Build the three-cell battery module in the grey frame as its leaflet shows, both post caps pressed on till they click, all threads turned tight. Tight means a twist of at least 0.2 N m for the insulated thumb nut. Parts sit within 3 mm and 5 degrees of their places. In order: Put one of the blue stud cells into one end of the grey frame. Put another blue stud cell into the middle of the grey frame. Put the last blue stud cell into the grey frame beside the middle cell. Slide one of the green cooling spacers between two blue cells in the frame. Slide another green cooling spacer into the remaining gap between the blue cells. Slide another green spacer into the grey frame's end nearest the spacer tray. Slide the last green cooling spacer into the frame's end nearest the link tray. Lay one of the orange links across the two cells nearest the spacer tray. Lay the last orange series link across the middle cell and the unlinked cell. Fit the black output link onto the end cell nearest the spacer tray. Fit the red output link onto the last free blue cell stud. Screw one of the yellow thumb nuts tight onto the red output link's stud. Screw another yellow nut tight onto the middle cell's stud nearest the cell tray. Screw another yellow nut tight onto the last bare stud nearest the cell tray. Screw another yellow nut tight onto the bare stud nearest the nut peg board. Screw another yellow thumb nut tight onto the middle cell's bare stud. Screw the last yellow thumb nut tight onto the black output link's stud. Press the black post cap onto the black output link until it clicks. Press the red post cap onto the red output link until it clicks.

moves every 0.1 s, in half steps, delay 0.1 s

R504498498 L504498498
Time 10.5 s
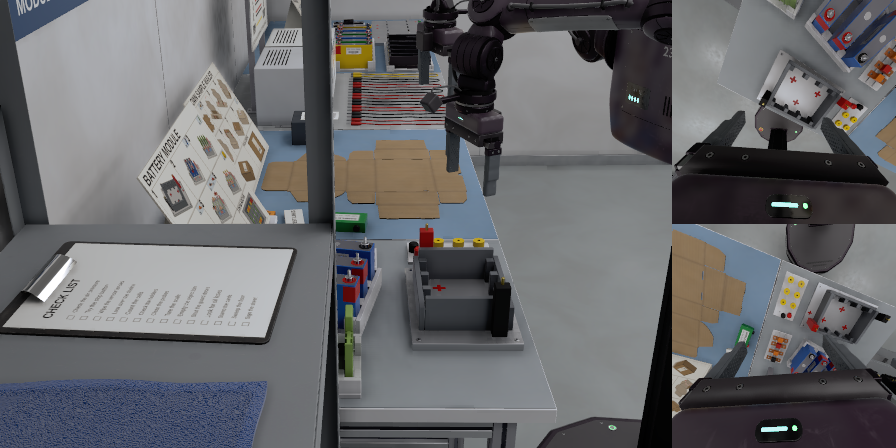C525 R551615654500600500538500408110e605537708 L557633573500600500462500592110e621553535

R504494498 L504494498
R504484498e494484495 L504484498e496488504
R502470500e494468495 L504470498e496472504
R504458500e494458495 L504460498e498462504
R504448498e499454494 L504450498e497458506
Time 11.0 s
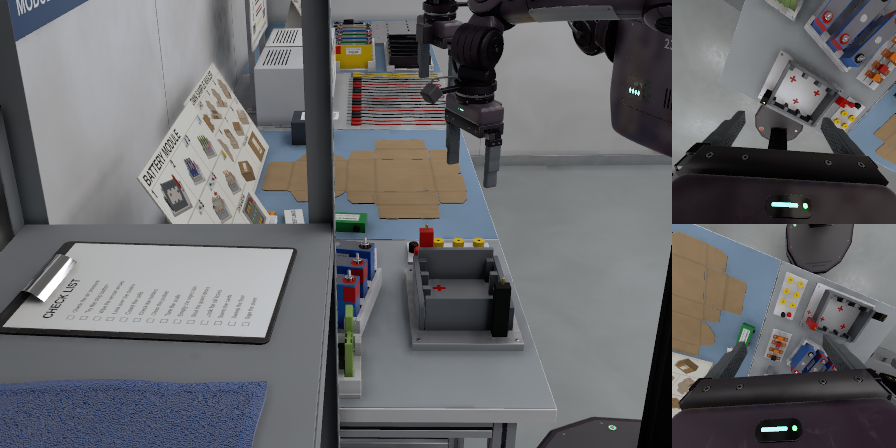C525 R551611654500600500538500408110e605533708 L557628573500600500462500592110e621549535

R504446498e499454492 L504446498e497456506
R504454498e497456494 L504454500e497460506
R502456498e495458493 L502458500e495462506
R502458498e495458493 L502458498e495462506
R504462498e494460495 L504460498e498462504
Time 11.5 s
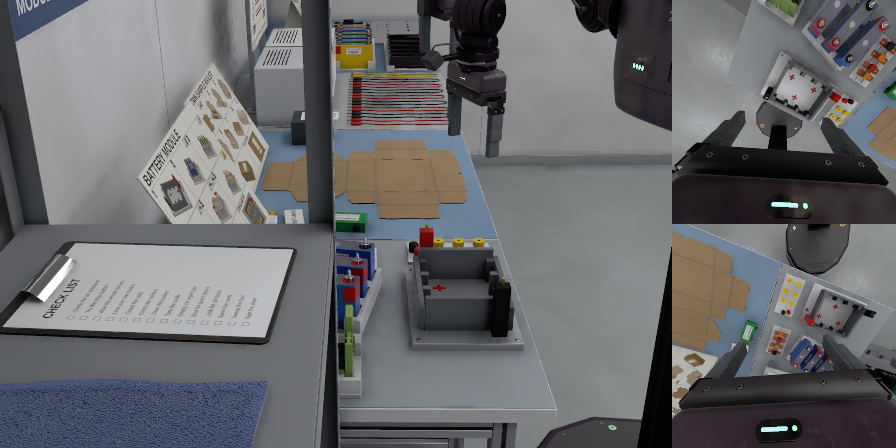C525 R551597654500600500538500408110e605521707 L556615573500600500462500592110e621537536

R504460498e494460495 L504462498e498462504
R504456498e496458496 L504458498e496462504
R504458498e494458495 L504458498e496462504
R504462500e492460495 L504462498e496464504
R504472500e490464497 L504472498e494468501
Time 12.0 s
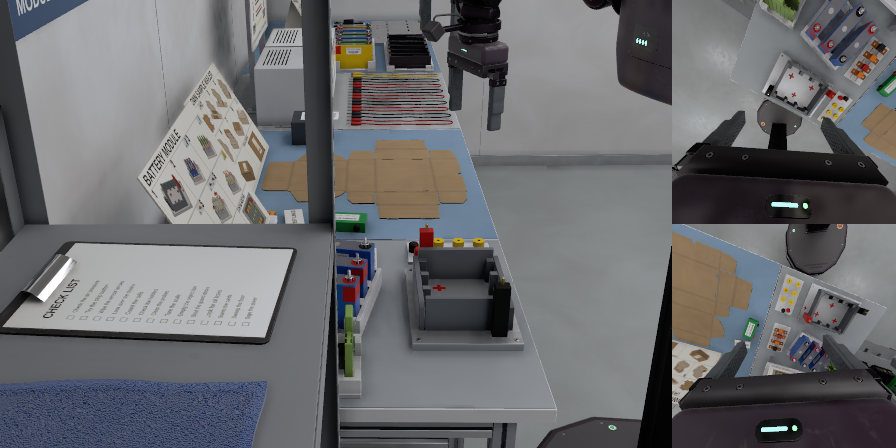C525 R551585654500600500538500408110e605507707 L557603573500600500462500592110e621523536

R504486498 L504486498
hold
hold
hold
hold
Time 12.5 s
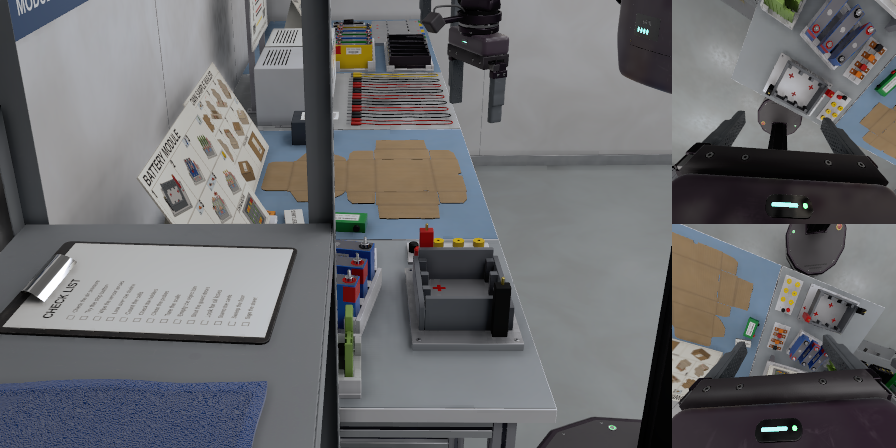C525 R551584654500600500538500408110e605505708 L557601573500600500462500592110e621521535

L504498500
B502503502
B507510506
B514518511
B521527516
B527534520
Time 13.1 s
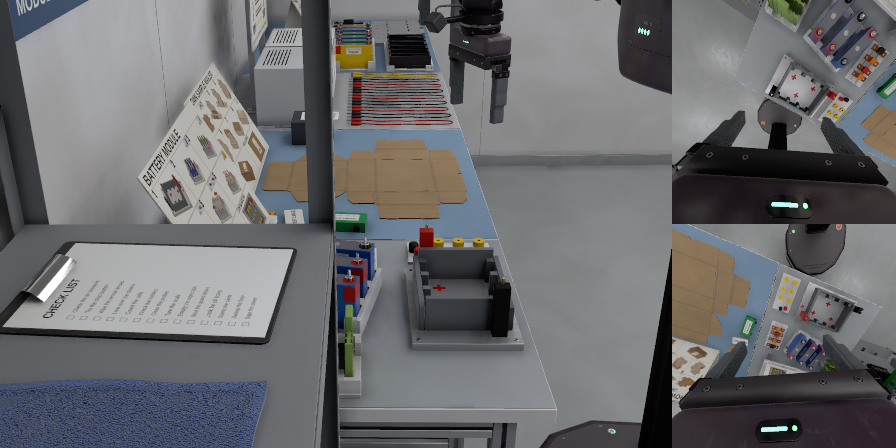C525 R550584648500600499540499408110e602505701 L557601568500600499460501592110e621521529

B531541524
B534546527
B537550529
R508496505 B538551530
B538551531
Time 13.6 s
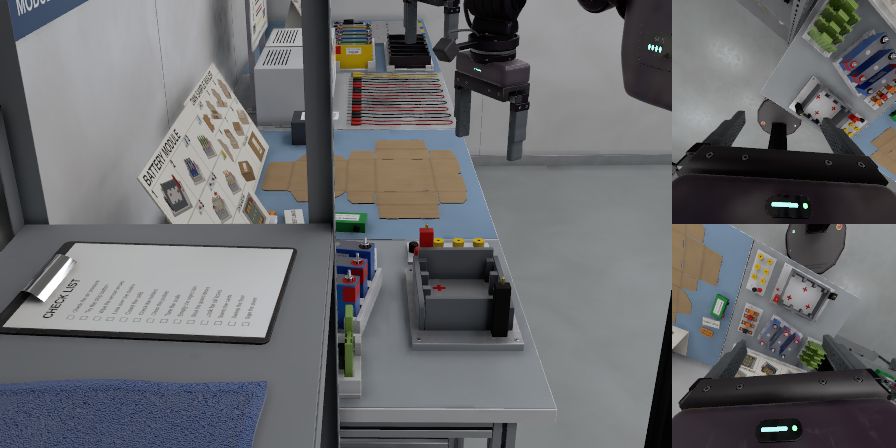C525 R541584605500600500549500413110e588505665 L555602526500600500451500587110e624521496

B537551531
B536549529
B534545526
B530539523
B524533520
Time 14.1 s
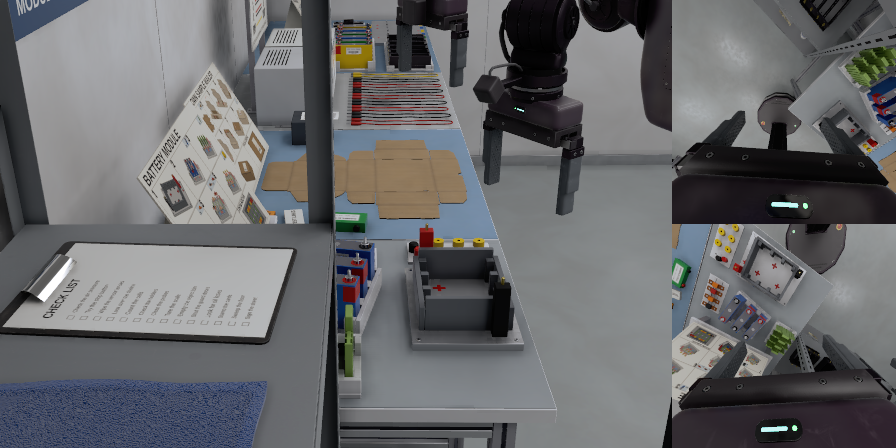C525 R536584552500600500559500419110e575505615 L560602475500600500441500581110e632521452

B519525516
B513517510
B507508505
hold
hold
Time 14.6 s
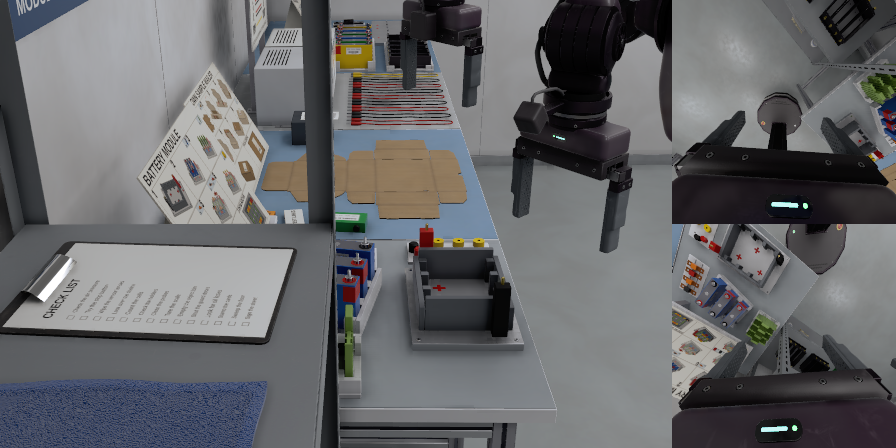C525 R537583534500600501562501422110e573505602 L564601458500600501438500578110e636521440

hold
hold
hold
hold
hold
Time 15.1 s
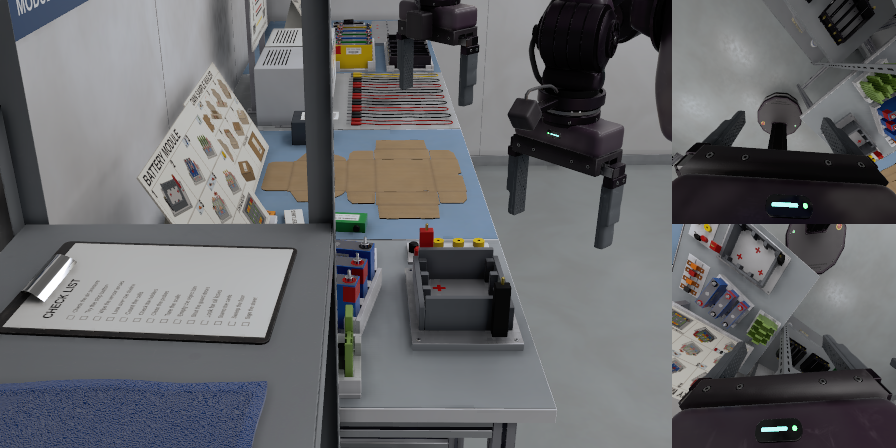C525 R536584535500600500562500422110e572505602 L563601459500600500438500578110e635521441

hold
hold
L504498502
R502498500
R498496502500498502500
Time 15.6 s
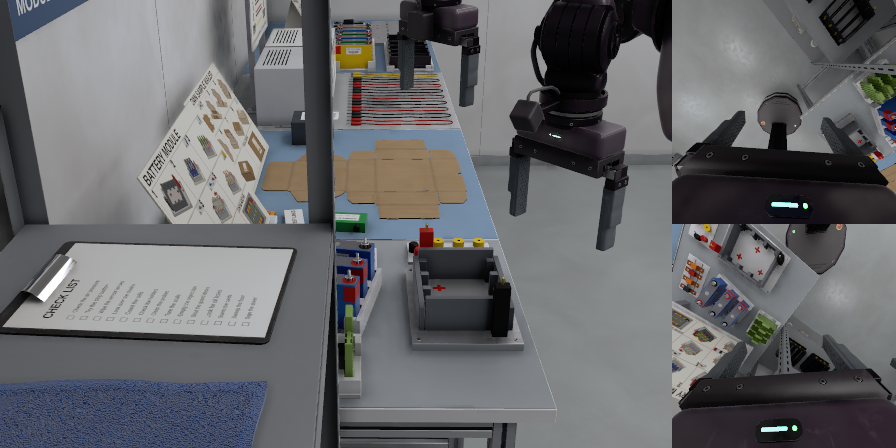C525 R536584535500600500562500422110e572505602 L563601459500600500438500578110e635521441

R491494507498498502500
R484492517496498502500
R477492526496496504500e507502513
R471492531493494505500e511502515
R466490537493492505500e510506521
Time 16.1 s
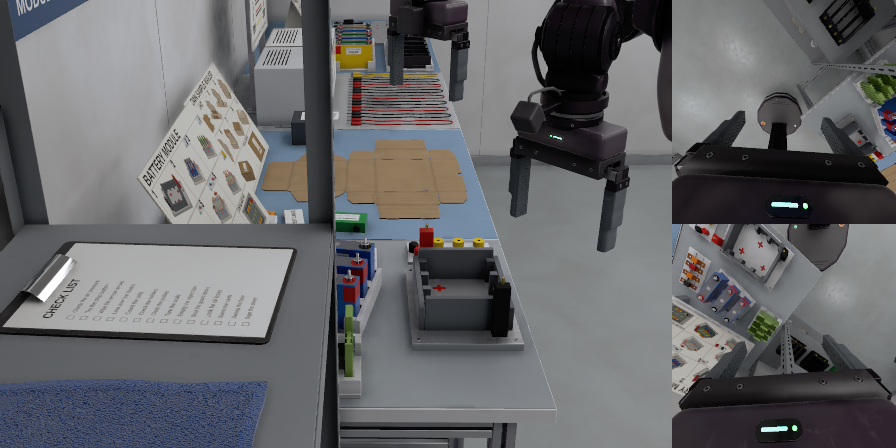C525 R531583539498600497564499423110e574506605 L563601458500600500438500578110e635521441

R464490543493492507500e510510523
R461492548493490507500e511512527
R460496556493488507500e513514529
R458498562491488509500e513518533
R459502568491486509500e513522535
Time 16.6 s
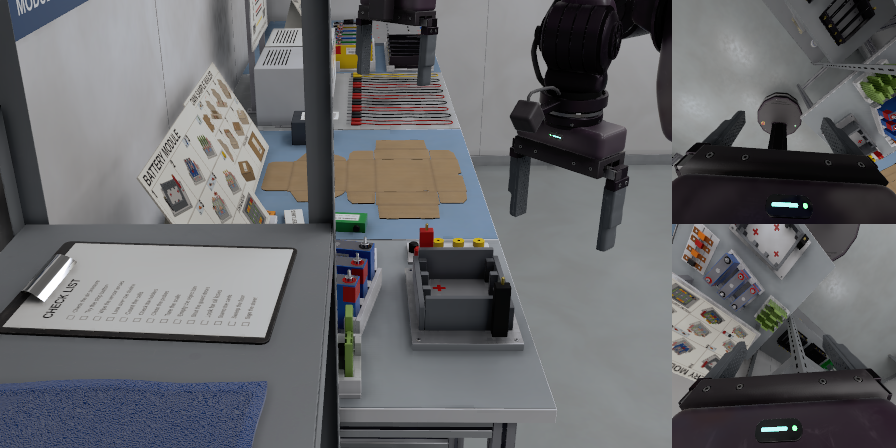C525 R520581552493599489571497430110e578510614 L563601459500600500438500578110e635521441

R461510575493484509500
R462518579495482512500
R468524579495482512500
R472534580495480510500e507542533
R476544578497476510500e503548532
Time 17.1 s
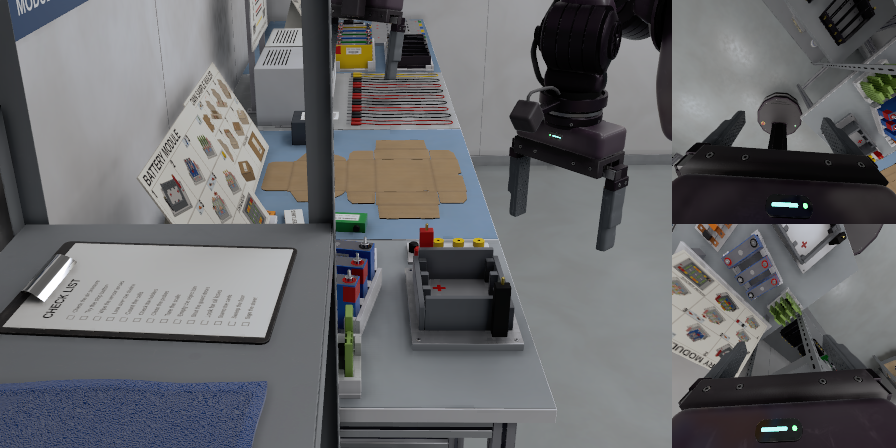C525 R508585573487597480582499442110e583518625 L563601459500600500438500578110e635521440

R481554574497474510500e501550530
R485562569499470510500e497550526
R490570563501468508500e494552522
R495578556501466508500e492556519
R499582546503464508500e488556515
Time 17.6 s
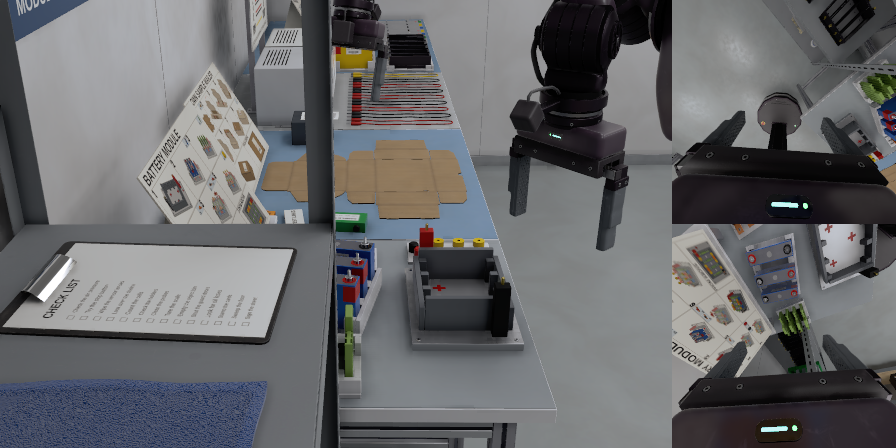C525 R502601593485595473594505466110e584532634 L563601459500600500438500578110e635521440

R502586538505462509500e485556511
R505588531505458507500e481554506
R508586523505456507500e476554500
R508584519507454507500e474552495
R509580513509452507500e475544493
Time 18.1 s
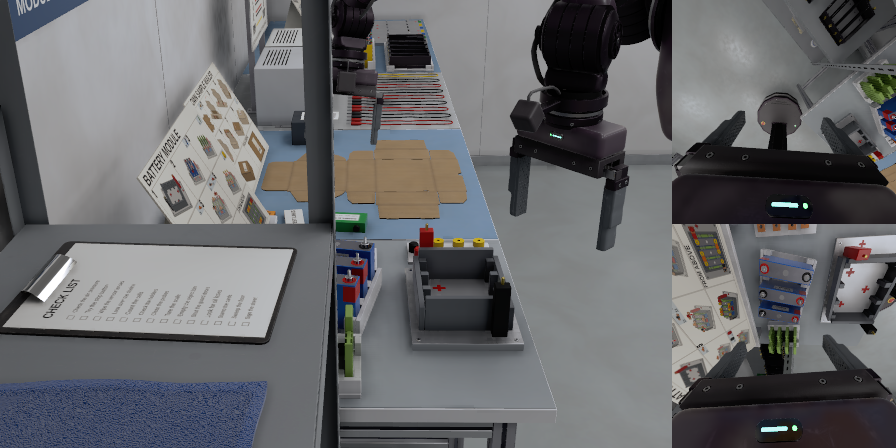C525 R501626603490595471599512505110e581546637 L563601459500600500438500578110e635521440

R509574509509452507500e473536489
R507568507509452507500e471532487
R505562507511452507500e469532485
R505554507511452507500e470530483
R503546508512454505500e470522481
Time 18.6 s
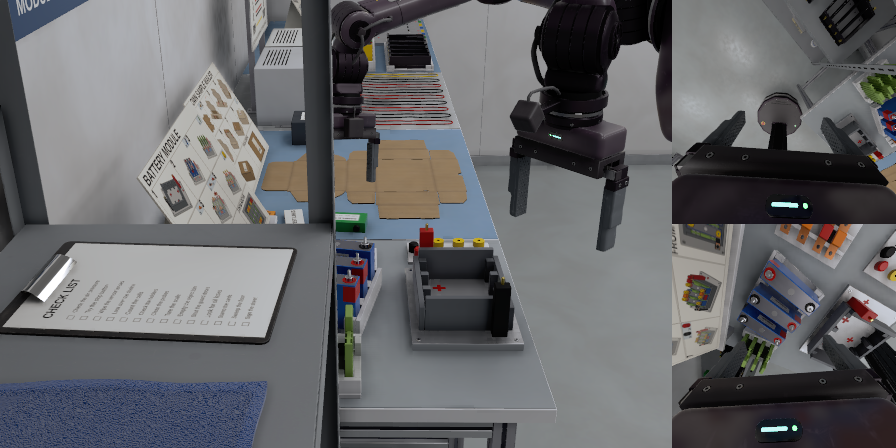C525 R502647606497597477585515550110e575556634 L563601459500600500438500578110e636521440

R499540510512456505500e470512477
R499534512512458505500e472510481
R497526514512460505500e476510480
R499520514514462503500e474508481
R495514514512466503500e476504482
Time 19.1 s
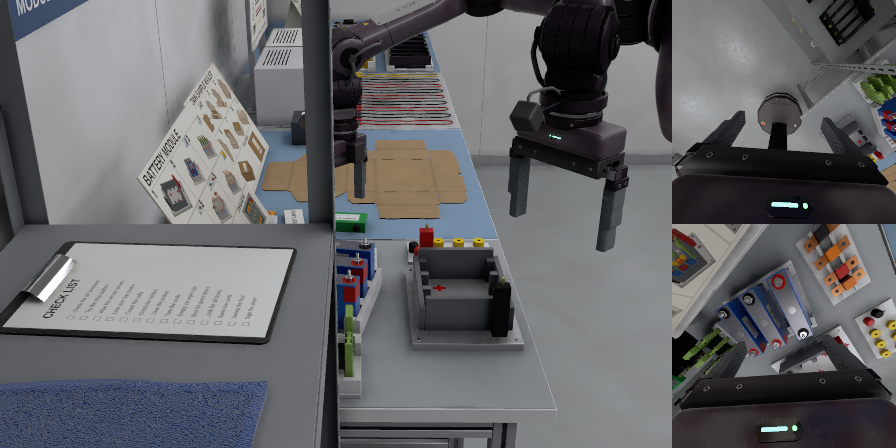C525 R501659609500599488553510584110e568560629 L563601459500600500438500578110e636521440

R495510514510470503500
R494506516510474503500
R497504512508478503500
R497502510508484501500
R497500510506488501500
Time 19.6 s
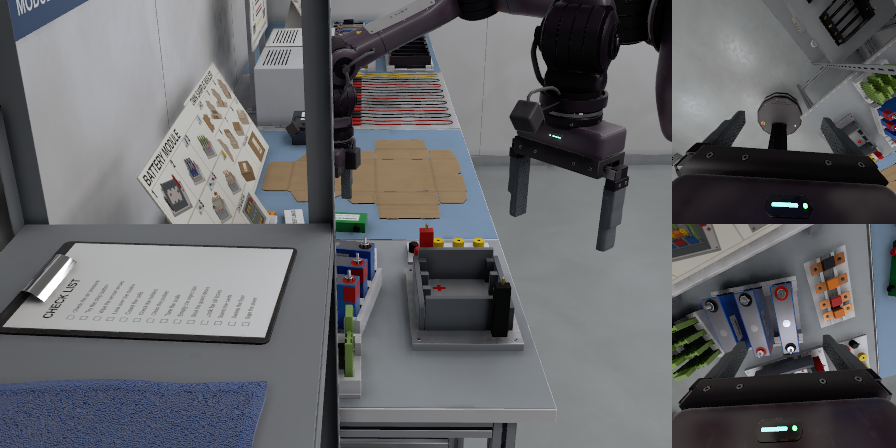C525 R499662613500600497530503595110e566560627 L563601459500600500438500578110e636521440

R499498506504490500500
hold
hold
hold
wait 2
R506496499
